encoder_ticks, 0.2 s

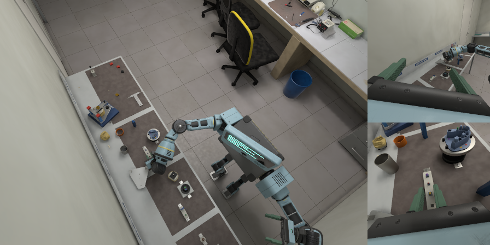R joints 128 28 -114 69 -115 105 129, 631 -385 882, -1 -76 -65, -100 1 0, 24. L joints 33 73 64 118 -52 70 -26, 346 386 1273, 67 -74 -7, -71 -62 -33, 110. Torso joints 344. Base. Camera 779 183 2513, -28 -36 -89, -84 54 4
3507,2367,752,2831,744,3246,3513,24,2424,2878,2780,3396,1462,2845,1749,110,344,0,0,2048

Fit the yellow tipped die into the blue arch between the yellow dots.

3499,2365,751,2828,741,3241,3517,24,2424,2878,2780,3396,1462,2845,1749,110,344,0,0,2048
